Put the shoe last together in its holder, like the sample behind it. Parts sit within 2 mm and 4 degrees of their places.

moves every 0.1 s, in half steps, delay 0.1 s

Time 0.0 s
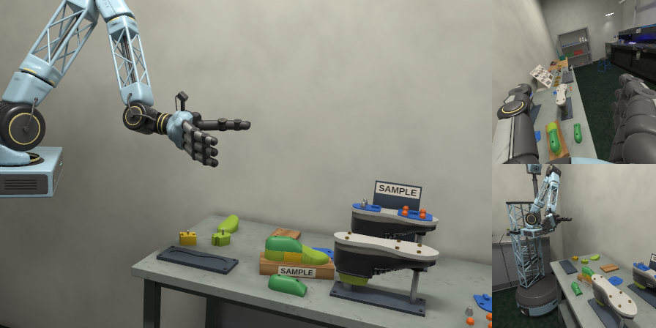C512 R492554575590508458458528414152t500408676i530590678m500590678r470590678e384454651

hold
R500496500
R500486500e500486500
R500470500e502470502
R500456498e500456500
R500446498e489448493
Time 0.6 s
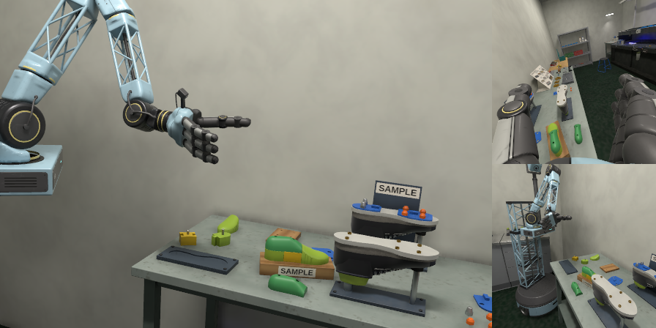C512 R492551575590508458458528414152t500408676i530590678m500590678r470590678e383451651

R498446500e487448491
R498452500e494452497
R500458500e502458500
R502458500e504458502
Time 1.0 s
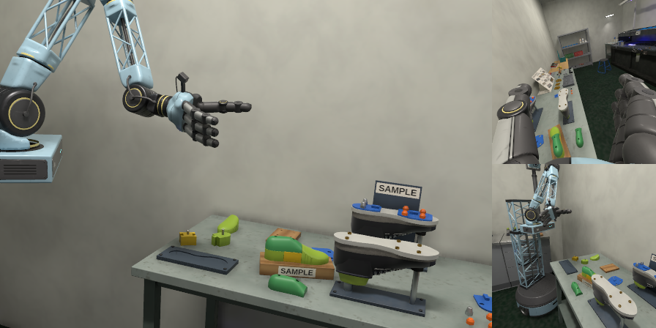C512 R491541575590508458458528414152t500408676i530590678m500590678r470590678e381440650

R500454500e500456500
R500456500e500456500
R500458500e500458500
R500460500e502460502
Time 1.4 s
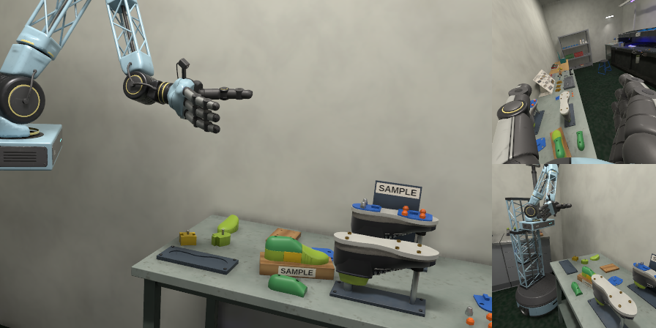C512 R492532575590508458458528414152t500408676i530590678m500590678r470590678e382431650

R500460500e502460502
R500462500e506462503
R500472500e517470511
R500486500e515484509
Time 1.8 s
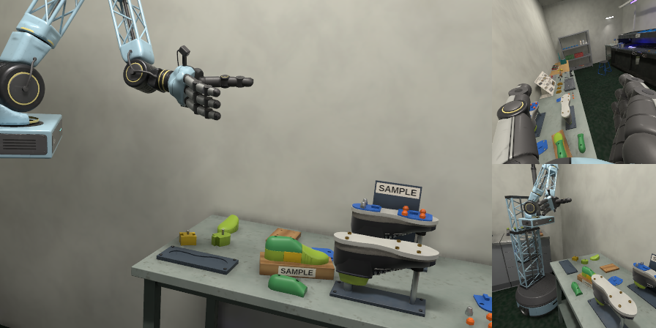C512 R492524575590508458458528414152t500408676i530590678m500590678r470590678e382423650

Re507496505
hold
hold
hold
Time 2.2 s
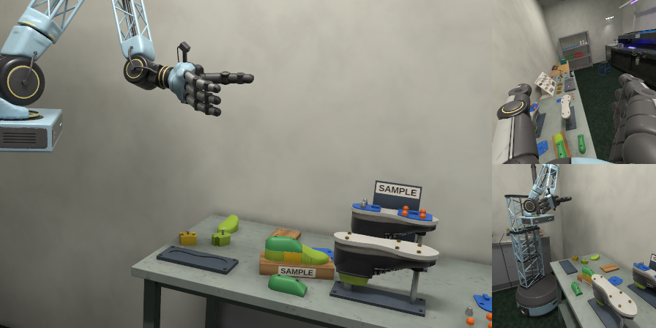C512 R492522575590508458457528414152t500408676i530590678m500590678r470590678e384421651

hold
Ri500505498r500505498
Ri500516492r500516492
Ri500522488r500522488
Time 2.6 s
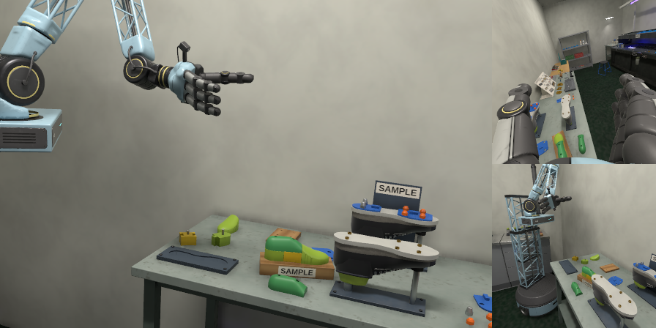C512 R492522575590508458458528414152t500408676i530592677m500590678r470592677e384421651

Ri500523486r500523486
Ri500516489r500516489
Ri500513490r500513490
Ri500509493r500509493
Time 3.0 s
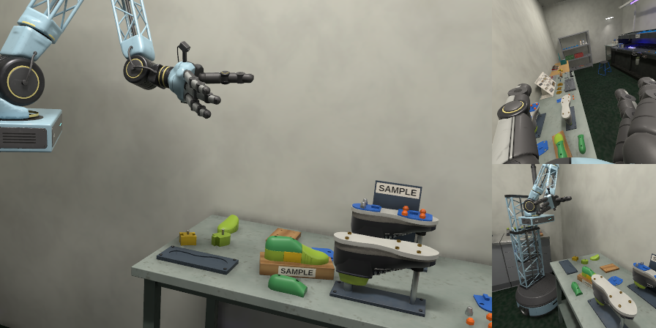C512 R492522575590508458458528414152t500407676i530617663m500590678r470617663e384421651

hold
Rt500502500m500499500
R500508504500504502500t500505500m500495500
R499520512501508506500t500508500m500492500
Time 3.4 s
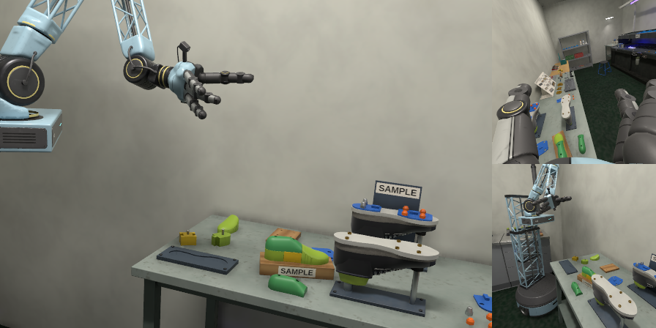C512 R492522575590508458457528414152t500408676i530625657m500589678r470625657e384421651

R501538530501518510500t500510500m500490500
R500556542503526514500t500511500m500490500
R500566550503530514500t500509499m500490499e498556609
R500566550505530514500t500507499m500490499e494566613
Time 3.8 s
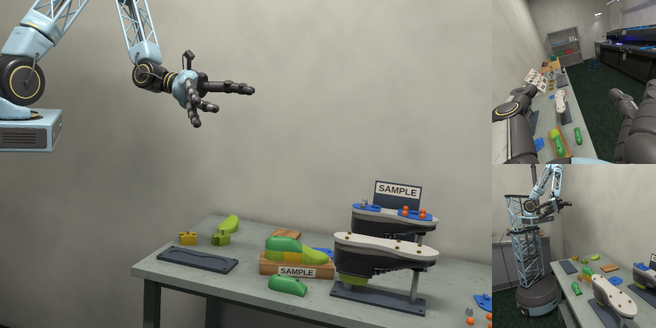C512 R491531580583515446444526421133t500420676i530624657m500577679r470624657e384425661

R500562546505530514500t500506499m500490499
R500556542505528512500t500506500m500489500
R499552538505526510500t500507500m500489500
R501550536505524510500t500508500m500488500
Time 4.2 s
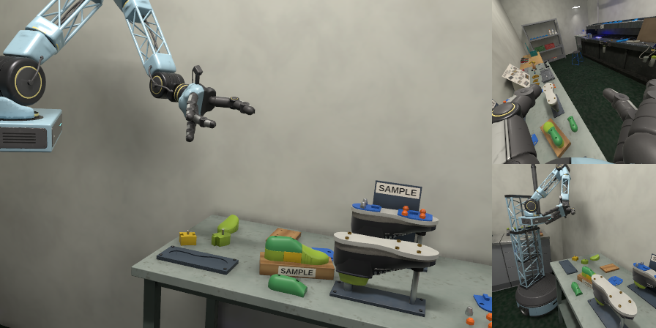C512 R491544589570523432428523434113t500427676i530624657m500564678r470624657e383439682

R501550536505524510500t500509500m500488500e510530525
R501552536507524509500t500509500m500488500e527500484
R501554532509524511500t500509500m500488500e541486460
R499558536509528511500t500509500m500488500e547496466
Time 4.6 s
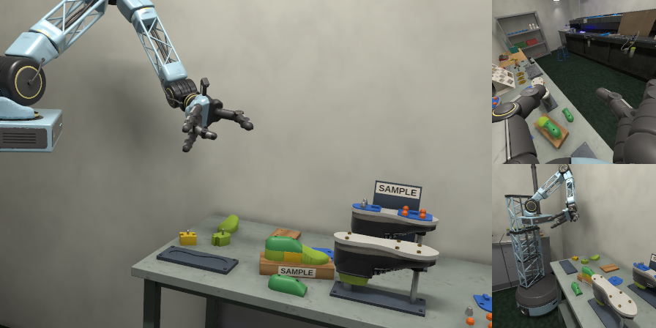C512 R491554597556530423417520448090t500436676i530624657m500550678r470624657e385447689

R500564544511530511500t500509500m500495500e552510475
R500574550515534513500t500509500m500495500
R500578550517536515500t500509500
R500578550521536512500t500510500
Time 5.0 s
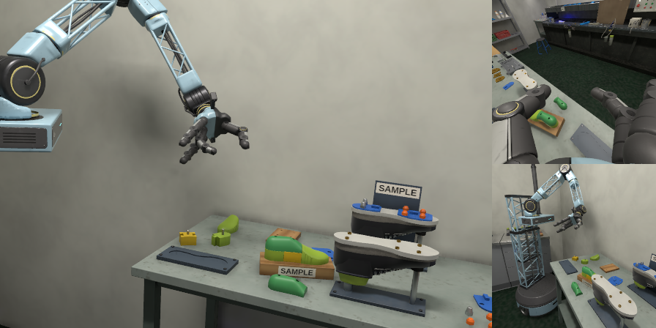C512 R490568606535540416406516468073t500446676i530624657m500542678r470624657e395448684

R500578550523536512500t500511500
R500578548525536510500t500504499i500499501m500492499r500499501
R502576546529536507500t500501500i500500499m500500501r500500499
R502576546531536505500t500502500m500501500e561528460
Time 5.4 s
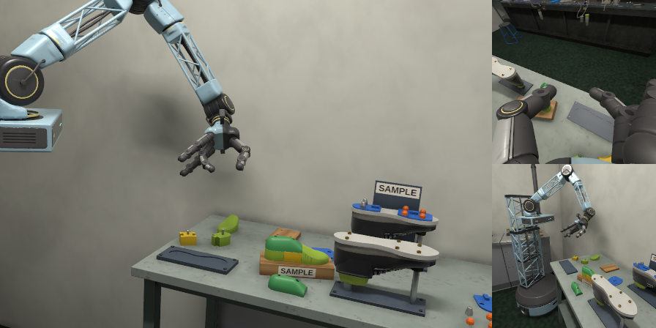C512 R489584617511555417401512495059t500455676i530624657m500537677r470624657e409454678

R500572544533534505500t500503500i500501499r500501499e556526457
R500572542534534503500
R502572542534534499500
R502572540536536495500e559512422
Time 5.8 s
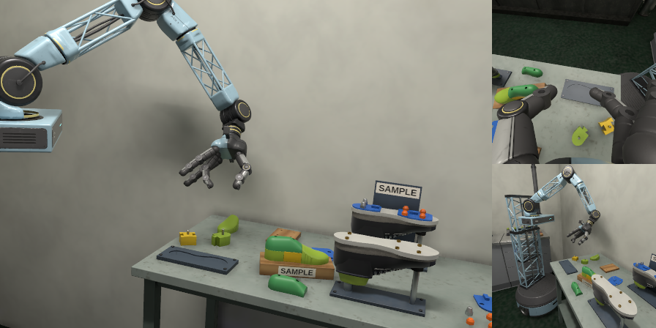C512 R489600627490572431402507521060t500457676i530625656m500540678r470625656e420460670

R498574540536536493500e563506400
R499572536535534491500e560504390
R497572536537534489500e555508393
R496572541535536487500e549510393
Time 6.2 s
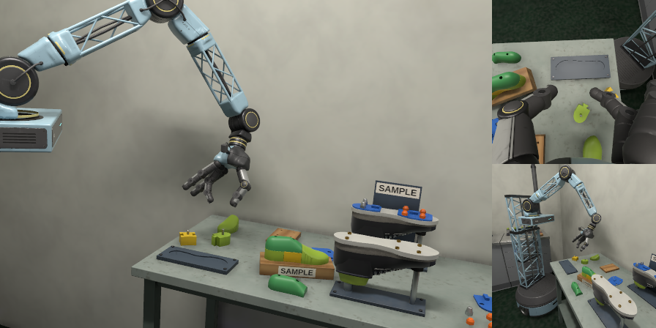C512 R489615636480586453411504545059t500457676i530625657m500540678r470625657e432463654

R496572541535536485500e545516396
R495572537533536485500e539520400
R495570535529534483500e536522406
R495558531525528484500e529522421
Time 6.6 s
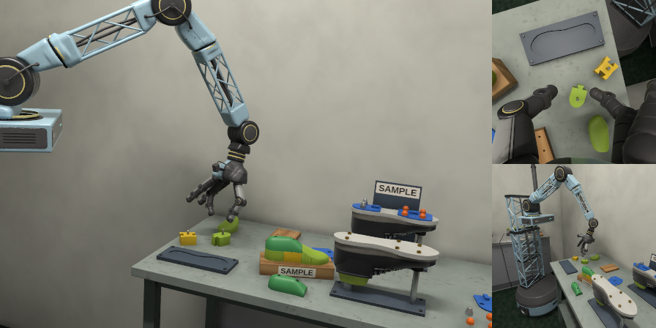C512 R488629646481596479425500566059t500457676i530625657m500540678r470625657e441467635

R494546525519522486500e521518438
R497532516513516491500e514516455
R497520510508512495500e511512469
R498512504506506497500e508508475
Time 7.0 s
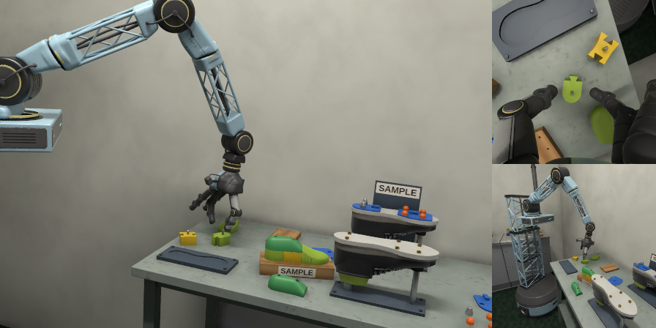C512 R488638651486599492435497576059t500457676i530625657m500540678r470625657e446471623

R498506500504502498500e504504480
Re503504486
R500500500
hold
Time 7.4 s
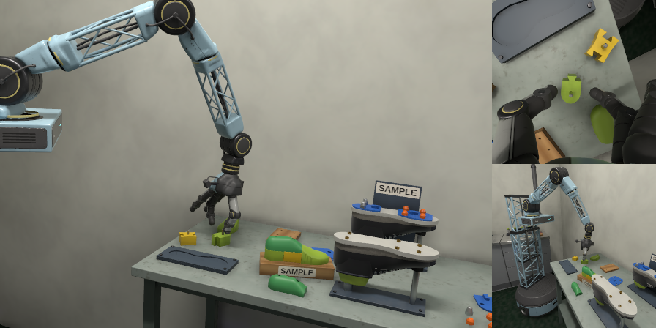C512 R487639651487599494437496577059t500457676i530625657m500540678r470625657e447473619

hold
R506508499500502500500e507512493
R514518501500504500500e513524487
R512534501e519538482
R504544500e520544480
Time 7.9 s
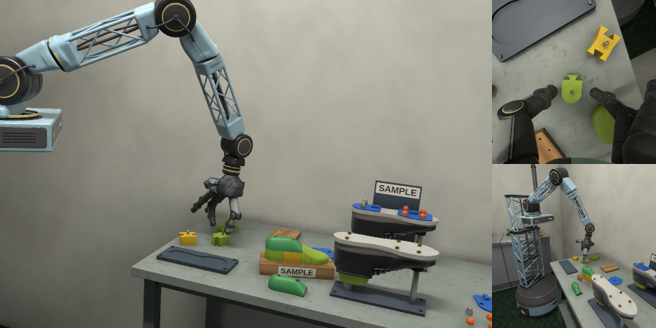C512 R489641652487599494438496578059t500457676i530625657m500540678r470625657e448475618

R500540500e519540482
R500528500e513528485
R500514500e507516485
R498508500e505510486
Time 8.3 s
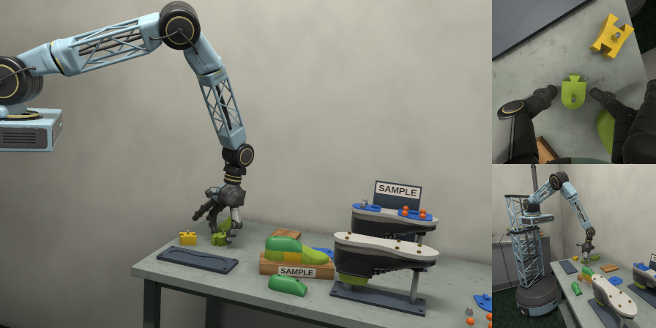C512 R490648652487599494438496578059t500457676i530625657m500540678r470625657e452482614

Re501504492
hold
hold
hold
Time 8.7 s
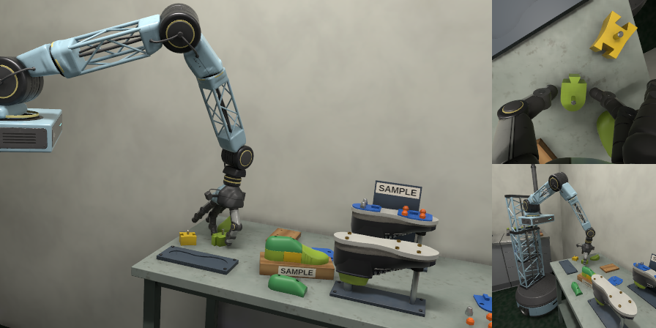C512 R489649652487599494438496578059t500457676i530625657m500540678r470625657e452484612

Rt500502500m500499500
Rt500505500m500495500
Rt500508500m500492500
Rt500511500m500489500
Rt500512500m500489500
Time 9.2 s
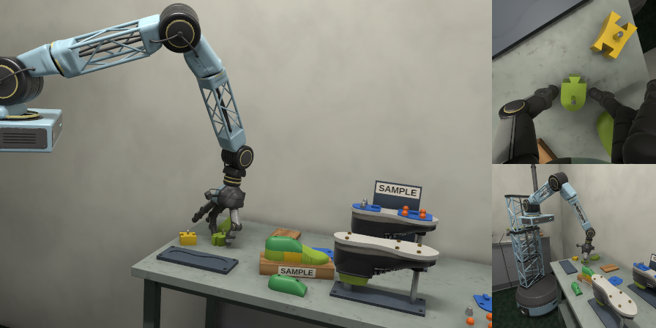C512 R489649652487599494438496578052t500461676i530625657m500536678r470625657e452484612

Rt500501500m500499500
Rt500502499i500497503m500495499r500497503
Rt500505498i500493506m500490497r500493506
R500498500t500507497i500493506m500487496r500493506
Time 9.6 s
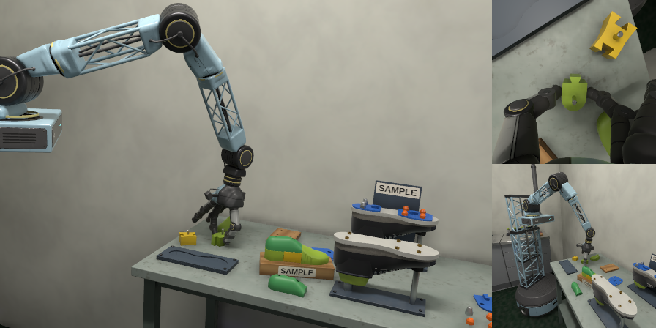C512 R489649652487599494438496578043t500466676i530625657m500532678r470625657e452484612

R500490500t500507498i500492506r500492506
R500478500t500509498i500492506m500487497r500492506
R498462498500496500500i500492506r500492506
R493452493500490500500i500492505r500492505
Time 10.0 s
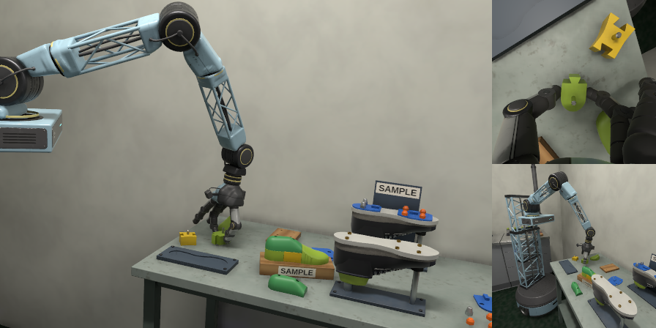C512 R489647652487599494438496578040t500466675i530615664m500530677r470615664e452482612

R487450485500476500500i500492505r500492505
R480454478500462500500i500492505r500492505
R473466472500450502500i500492505r500492505
R471476468500444502500i500492504r500492504
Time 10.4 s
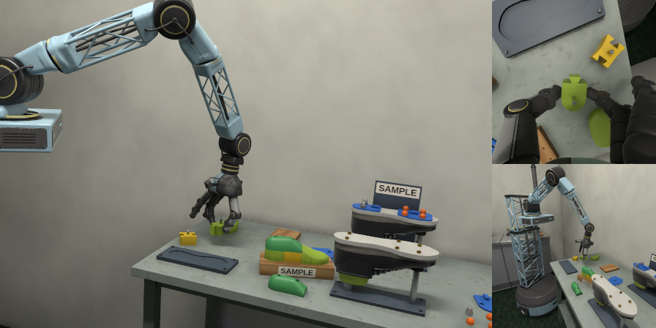C512 R487638649489599492426497568040t500467675i530606671m500530678r470606671e448474609

R471484466500442502500
R469488467500442500500
R469492467500442500500i500496502r500496502
R469496467498442500500
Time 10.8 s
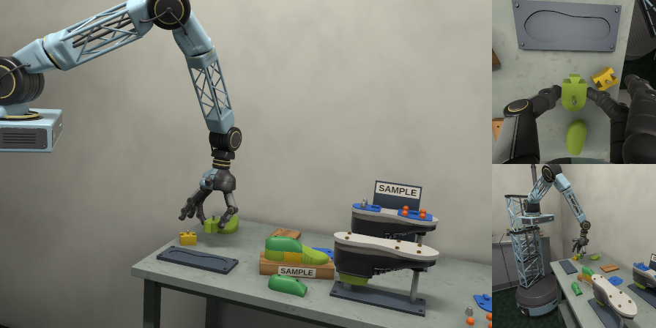C512 R481634642492599489406497533040t500467675i530598675m500530678r470598675e445468604

R469498467498442502500
R469496467500442502500
R469496467500442502500
R469498467500442500500
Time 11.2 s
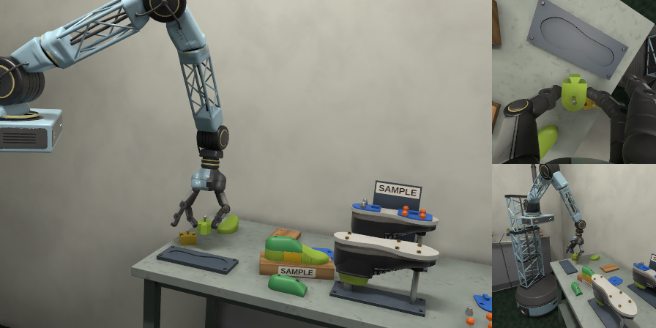C512 R475633636498599486400496492040t500467675i530595677m500530678r470595676e442464600

R469498467500442500500
R469496465500442500500
R469498463500442502500
R469498465500442502500
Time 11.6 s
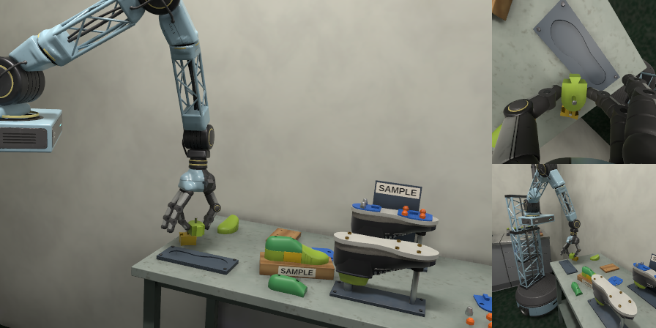C512 R469633629504599486412497452040t500467675i530595677m500530678r470595677e439459597

R469502467500442500500
R469506467500444500500
R469514469500446500500
R475520470500452502500
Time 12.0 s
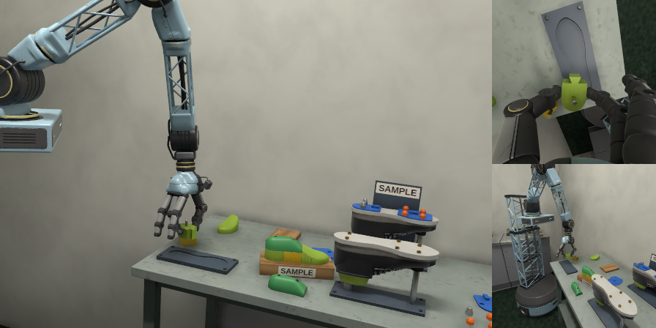C512 R462634622509599489439497421040t500467675i530595677m500530678r470595677e437456595

R480530478500464500500
R487536485500476500500
R493534493500488500500
R500524496
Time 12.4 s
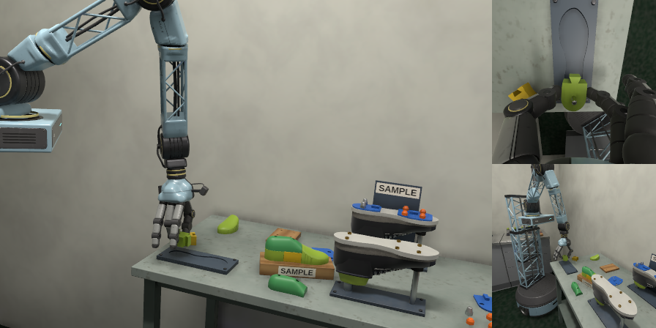C512 R458639617512599492463497407040t500467675i530595677m500530678r470595677e439460592

R500514500
R500506500
R500502500
hold
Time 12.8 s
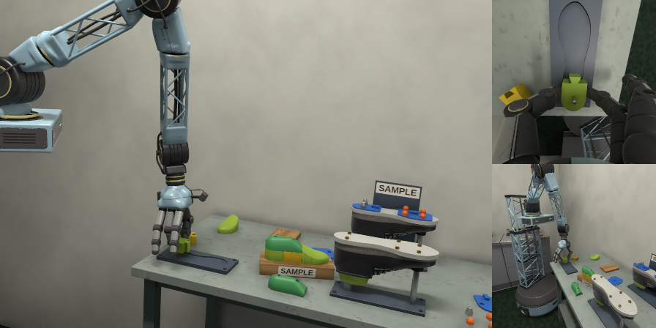C512 R458643617512599492465497406040t500467675i530595677m500530678r470595677e441464590

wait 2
R500500502
R502502504
R502506504
R500510502
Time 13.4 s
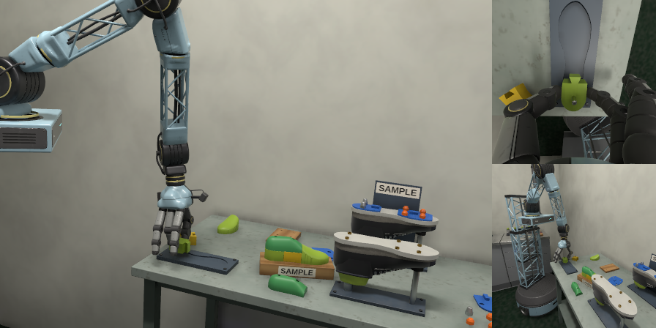C512 R458643617512599492465497406040t500467675i530595677m500530678r470595677e441464590

R500510500500502500500
R500510500
R500508500
R500510500
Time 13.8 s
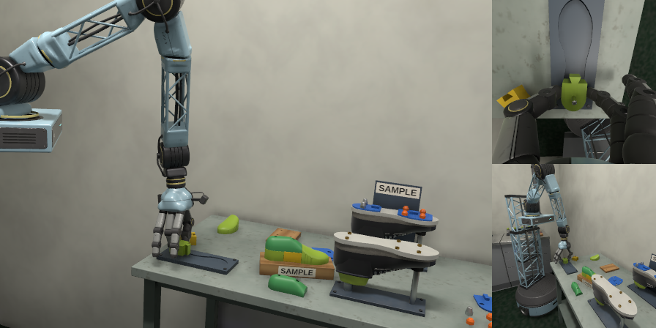C512 R458645617512599492464497407040t500467675i530595677m500530678r470595677e443466590

R500510500
R500510500
R500506500
hold
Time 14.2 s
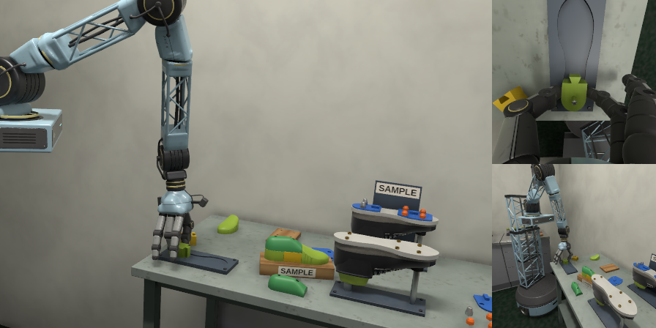C512 R458647617512599492464497407040t500467675i530595677m500530678r470595677e444468589

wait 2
Rt500504499m500493498
Rt500501500m500499500
Rt500499500m500501500
Rt500499500
Rt500499500m500501500
R500500500t500498500m500501500
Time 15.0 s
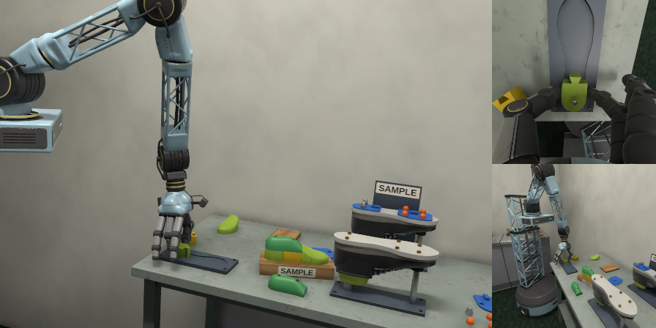C512 R458648617512599492464497407043t500466675i530595677m500532678r470595677e444469589

R500498500t500495500i500502499m500505500r500502499
R500494502t500492500i500516491m500508500r500516491
R500490502t500494500i500519489m500506500r500519489
R500482500i500519488r500519488
R500464498i500515489r500515489
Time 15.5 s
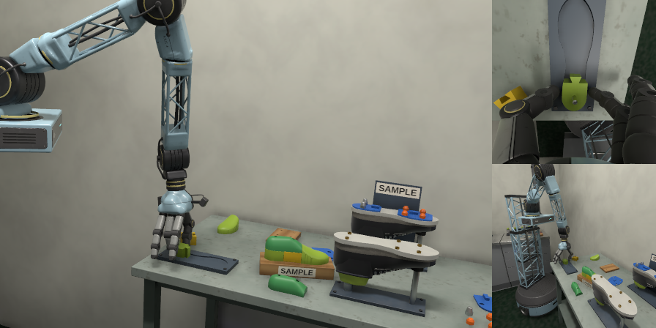C512 R458647617512599492464497407055t500460675i530606670m500539678r470606670e443468590

R500442500i500512491r500512491e467442517
R499426506498512498500
R499424512498524496500i500505496r500505496
R502442520497542494500
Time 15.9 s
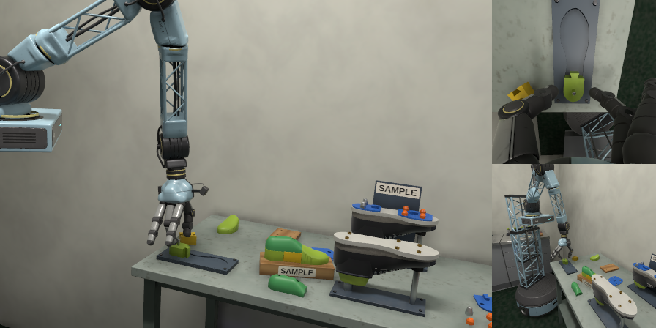C512 R458636618512599491462497408057t500459675i530623658m500539678r470623658e437457593

R502466526495556492500
R505486530493562493500
R505496532491564493500
R503502530491564495500
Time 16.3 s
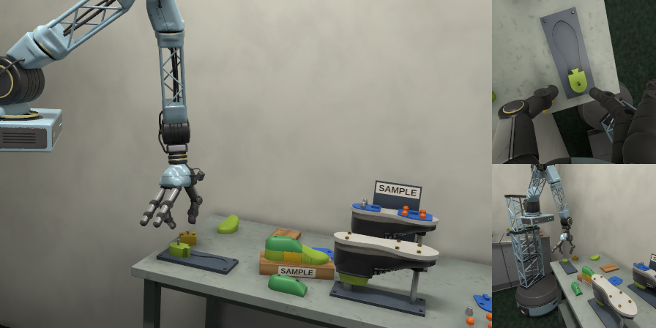C512 R459628622513598484432497427057t500459675i530625657m500539678r470625657e433451599

R503506530492564495500
R505510530491564495500
R505510532490564497500
R505510530490562499500
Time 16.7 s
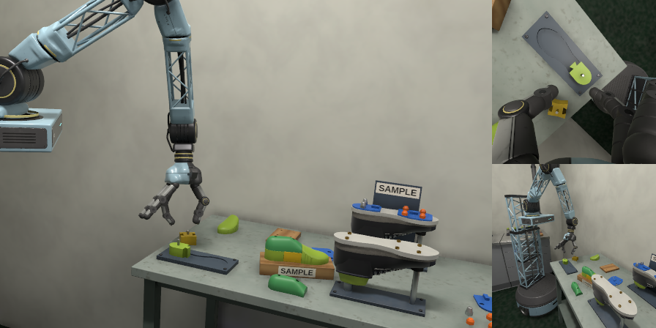C512 R459629628506596474406497466057t500459675i530625657m500539678r470625657e437454607

R506508528490562499500
R506510528490564499500
R505510530490564501500
R505510530490564503500
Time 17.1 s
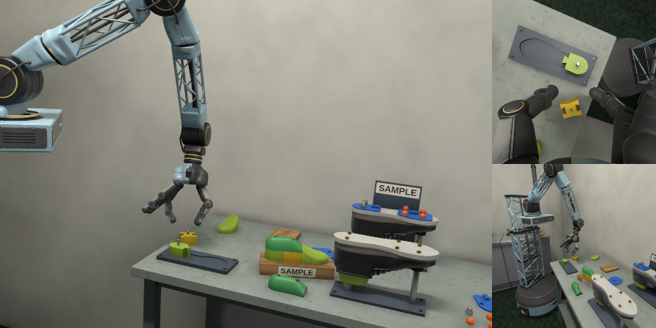C512 R460630634493594467401497511057t500459675i530625657m500539678r470625657e441461613

R506508528490562503500
R506510528490562505500
R506510528492564505500
R504510526492564505500
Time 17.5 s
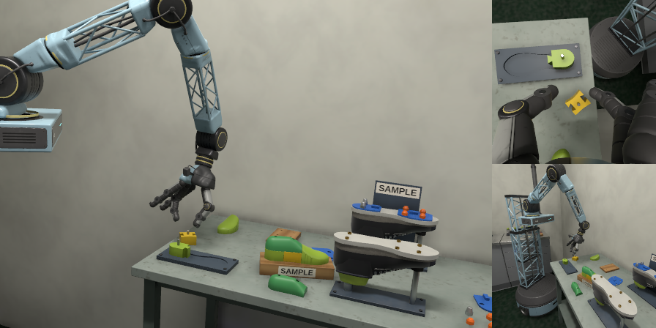C512 R461632640476592468416497553057t500459675i530625657m500539678r470625657e445469614

R504508524495562507500e520538476
R504510526495560508500e524548452
R506510522497556508500e524554432
R505508516499546506500e518548430
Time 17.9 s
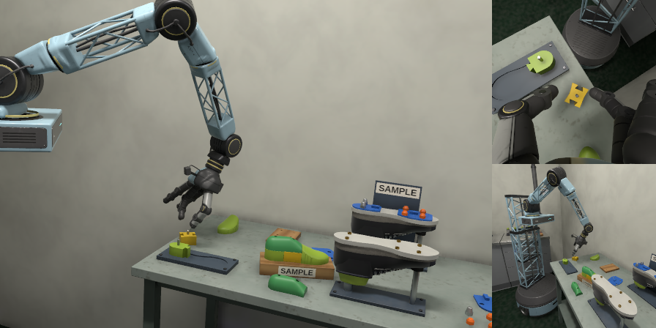C512 R461634646459589478447497585057t500459675i530625657m500539678r470625657e450477610

R503506512498536504500e512540437
R499504510498524502500e508530453
R501504506500514502500e505520467
R500502504502508502500
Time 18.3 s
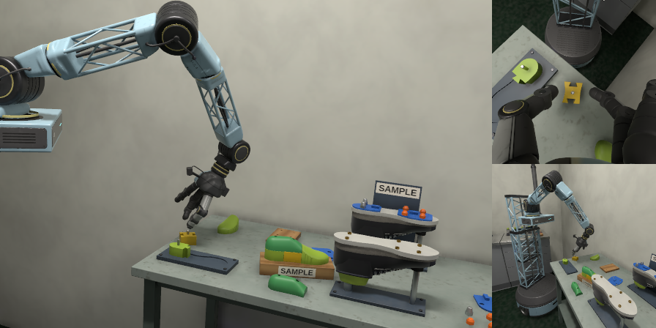C512 R462635649452587489472497596057t500459675i530625657m500539678r470625657e452485598

hold
hold
hold
R500508498
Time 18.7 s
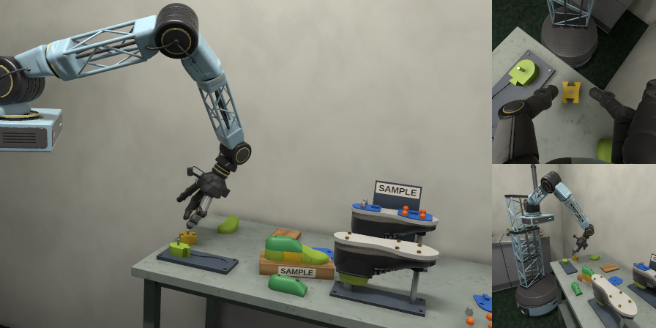C512 R462635649451587491476496597057t500459675i530625657m500539678r470625657e453487596

R500518496500502500500t500503500i500499501m500495499r500499501
R500538496t500501500i500500499m500499500r500500499
R500550498t500501500m500498500
R500552500t500505499i500498501m500493499r500499501
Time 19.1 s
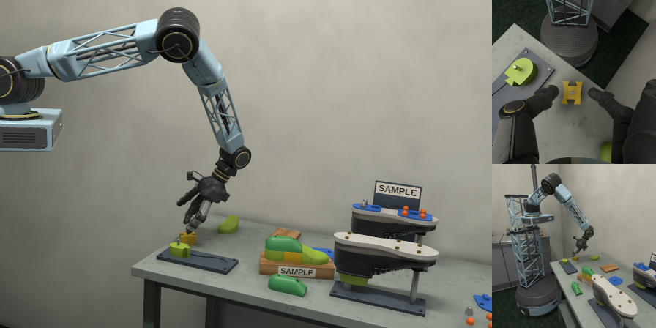C512 R462641648450586492477496597054t500460675i530623658m500537678r470623659e454489596

R502542500t500501500i500503498m500499500r500503497
R500528500i500503497m500501500r500503497
R500518500i500503497r500504496
R500510500i500505496r500505496
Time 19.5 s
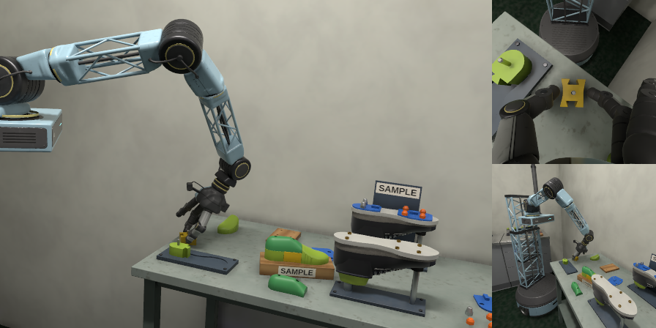C512 R462648649450586492477496597051t500461675i530620661m500535678r470621661e456497597

Ri500505496r500503497
R500500500i500505496r500504496
Ri500504496r500501499
Ri500502498
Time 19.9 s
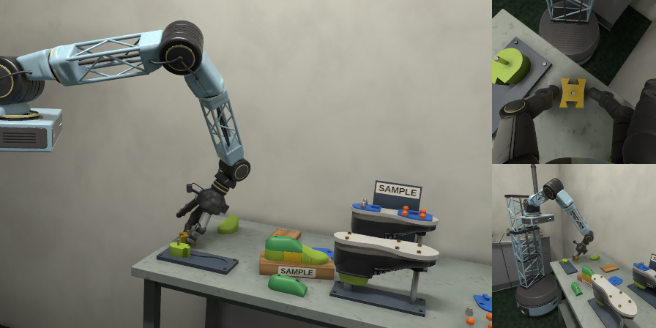C512 R462649649451586492477496597052t500461675i530623658m500537678r470624658e456498597

hold
Rt500501500m500499500
Rt500504500m500495500
Rt500508500m500492500
Rt500511500m500490500
Rt500511500m500489500
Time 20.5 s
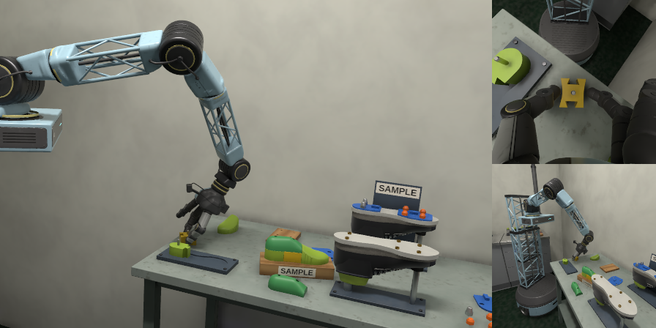C512 R462649649451587492477496597045t500464675i530622659m500533678r470624657e456497597

Rt500501500i500502498m500499500
Rt500501499i500501499m500496498r500498502
Rt500504498i500497502m500491497r500493506
Rt500506498i500493505m500489497
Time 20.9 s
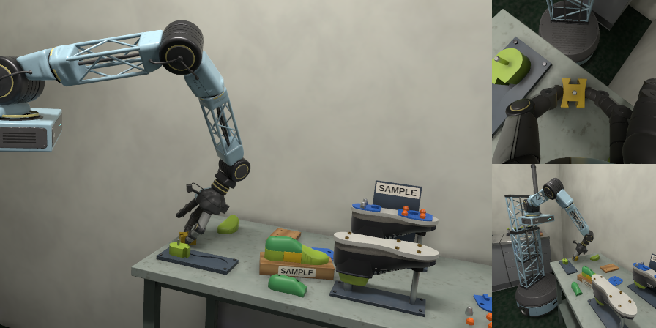C512 R462649649451587492477496597036t500469676i530622660m500529678r470624657e456497597

R500490500i500492506r500492506
R500478500t500507498i500494504m500490497r500492506
R502460498500496500500i500498501r500492506
R501450494500488500500i500501500r500492505
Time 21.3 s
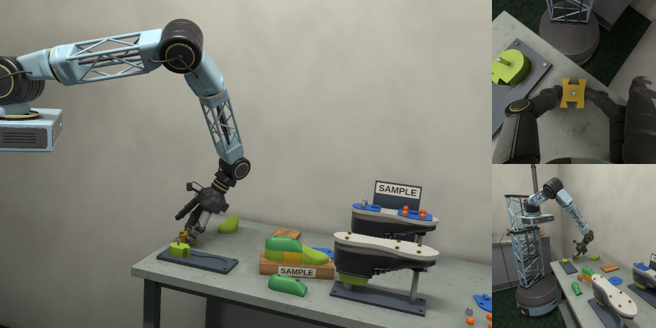C512 R462647649451587492477496597034t500469675i530608670m500527677r470615665e456496597

R503446490500472500500i500503498r500492505
R503450484500458500500i500503498r500492505
R504460478498446500500r500492505
R504472474498440502500i500498501r500493504
